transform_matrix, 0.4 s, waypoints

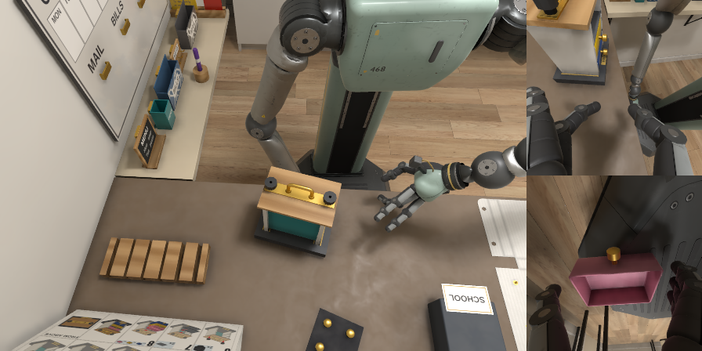R 170 -115 301, 5 34 -94, -99 16 0, 126, tips 0 -86 139, 23 84 141, 0 86 140, -23 85 140. L 362 -28 909, -22 -68 -70, -95 30 0, 39, tips 0 30 145, 23 -99 132, 0 -28 147, -23 -103 129. Base. Camera 764 -311 1661, -51 -3 -86, 0 100 -3
right matrix: -0.150 -0.987 0.054 0.170 -0.925 0.160 0.344 -0.115 -0.348 0.002 -0.937 0.301; gripper: 0.126; thumb: 0.000 -0.086 0.139; index: 0.023 0.084 0.141; middle: 0.000 0.086 0.140; ring: -0.023 0.085 0.140
left matrix: -0.212 -0.953 -0.216 0.362 -0.664 0.303 -0.683 -0.028 0.717 -0.002 -0.697 0.909; gripper: 0.039; thumb: 0.000 0.030 0.145; index: 0.023 -0.099 0.132; middle: 0.000 -0.028 0.147; ring: -0.023 -0.103 0.129
base: 0.000 0.000 0.000

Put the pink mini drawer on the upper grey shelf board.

right matrix: -0.149 -0.987 0.056 0.171 -0.928 0.160 0.336 -0.109 -0.341 -0.002 -0.940 0.286; index: 0.023 0.085 0.141; middle: 0.000 0.084 0.141; ring: -0.023 0.084 0.141
left matrix: -0.212 -0.953 -0.216 0.362 -0.665 0.303 -0.683 -0.028 0.716 -0.001 -0.698 0.908; gripper: 0.040; thumb: 0.000 0.029 0.145; index: 0.023 -0.103 0.128
